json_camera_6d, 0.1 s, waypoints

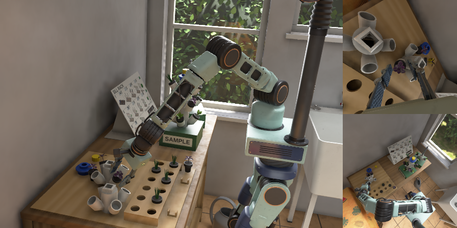R -200 234 1313, -48 63 61, -59 -75 30, 54. Base. Camera 790, 5 -93 -36
{"arm": {"position": [-0.200, 0.234, 1.313], "rotation": [-0.646, 0.217, -0.731, -0.592, -0.747, 0.302], "gripper": 0.054}, "base": [0.000, 0.000, 0.000]}

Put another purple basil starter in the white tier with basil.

{"arm": {"position": [-0.200, 0.234, 1.313], "rotation": [-0.646, 0.217, -0.731, -0.591, -0.748, 0.301], "gripper": 0.055}, "base": [0.000, 0.000, 0.000]}
